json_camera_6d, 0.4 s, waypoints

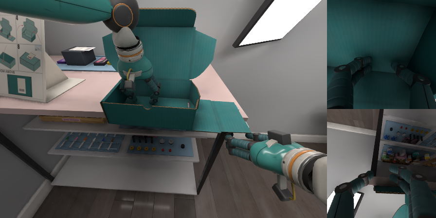R 216 79 348, 0 -7 100, -99 17 1, 33, tips 0 -26 145, 12 25 146, -12 25 147. L -68 -36 415, 6 62 79, -100 -1 8, 42, tips 0 30 146, 12 -29 146, -12 -29 147. Base. Head 0 38. Camera 1048, 0 -79 -61
{"right": {"position": [0.216, 0.079, 0.348], "rotation": [0.167, 0.984, 0.066, -0.986, 0.166, 0.007], "gripper": 0.033, "thumb": [0.000, -0.026, 0.145], "index": [0.012, 0.025, 0.146], "middle": [-0.012, 0.025, 0.147]}, "left": {"position": [-0.068, -0.036, 0.415], "rotation": [-0.061, 0.788, -0.612, -0.996, -0.013, 0.083], "gripper": 0.042, "thumb": [0.000, 0.030, 0.146], "index": [0.012, -0.029, 0.146], "middle": [-0.012, -0.029, 0.147]}, "base": [0.000, 0.000, 0.000], "head": [0.000, 0.664]}

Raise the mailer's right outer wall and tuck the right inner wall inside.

{"right": {"position": [0.213, 0.031, 0.316], "rotation": [0.227, 0.973, -0.034, -0.973, 0.225, -0.051], "gripper": 0.033, "thumb": [0.000, -0.024, 0.145], "index": [0.012, 0.025, 0.147], "middle": [-0.012, 0.025, 0.147]}, "left": {"position": [-0.069, -0.023, 0.425], "rotation": [-0.062, 0.787, -0.614, -0.997, -0.026, 0.067], "gripper": 0.058, "thumb": [0.000, 0.035, 0.147], "index": [0.012, -0.053, 0.149], "middle": [-0.012, -0.029, 0.147]}, "base": [0.001, 0.000, 0.000], "head": [0.002, 0.658]}
